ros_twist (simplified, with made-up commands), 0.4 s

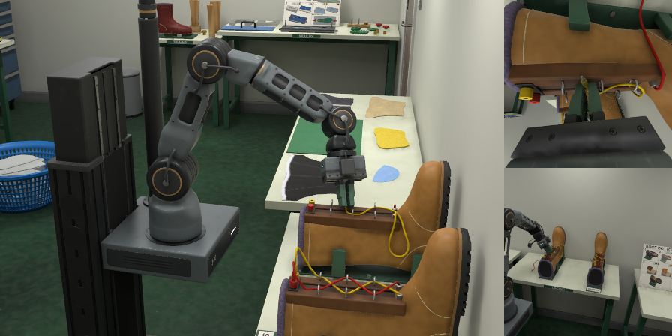R 510 -50 169, 20 -47 -86, 92 38 1, 7. Base. Camera 668 -1458 799, -25 90 -36, 96 26 0

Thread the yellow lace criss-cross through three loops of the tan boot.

twist: {linear: {x: -0.005, y: 0.015, z: 0.023}, angular: {x: 0.00, y: 0.00, z: 0.11}}
gripper: {position: 0.000}
cmd_vel: {linear: {x: 0.000, y: 0.000}, angular: {z: 0.000}}
